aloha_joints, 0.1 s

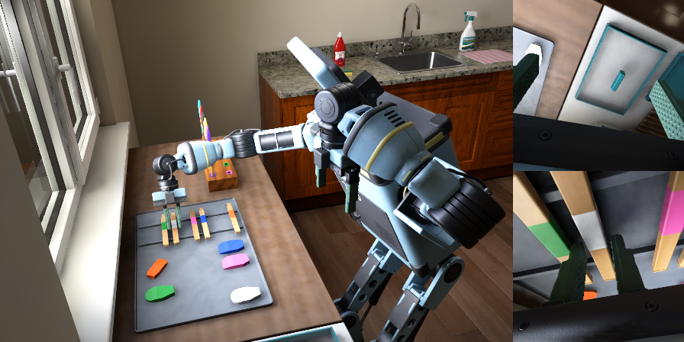R joints 95 46 -63 61 -83 83 111, 624 -340 30, 8 46 -88, -99 17 0, 25. L joints 157 49 -82 108 -49 115 -110, 354 239 385, 0 0 -100, 0 100 0, 110. Torso joints 413. Base. Camera 814 972 903, -32 -83 -47, -92 38 -6
[2.732, 0.858, -1.435, 1.888, -0.863, 2.014, -1.912, 1.00, 1.653, 0.796, -1.091, 1.072, -1.440, 1.449, 1.929, 0.23, 0.413, 0.000, 0.000, 0.000]

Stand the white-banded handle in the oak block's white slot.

[2.732, 0.858, -1.435, 1.888, -0.863, 2.014, -1.912, 1.00, 1.645, 0.789, -1.093, 1.069, -1.444, 1.436, 1.928, 0.23, 0.413, 0.000, 0.000, 0.000]
